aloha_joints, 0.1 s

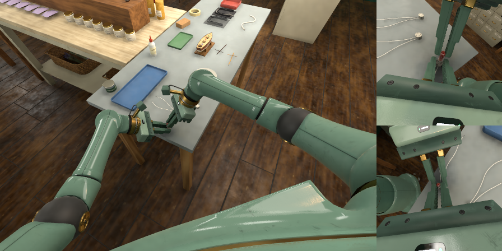R joints 48 24 -54 79 96 -83 -31, 505 -67 47, 1 55 -84, 100 0 1, 9. L joints 36 -3 -22 55 89 -83 120, 506 -49 15, 0 -84 -55, -100 0 -1, 16. Torso joints 363. Camera 125 -21 587, 53 -17 -83, -30 -95 0
[0.625, -0.049, -0.381, 0.964, 1.558, -1.455, 2.092, 0.15, 0.838, 0.425, -0.936, 1.371, 1.682, -1.443, -0.545, 0.08, 0.363]

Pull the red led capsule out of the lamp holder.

[0.626, -0.049, -0.381, 0.963, 1.558, -1.455, 2.091, 0.00, 0.842, 0.430, -0.936, 1.379, 1.686, -1.449, -0.537, 0.00, 0.363]
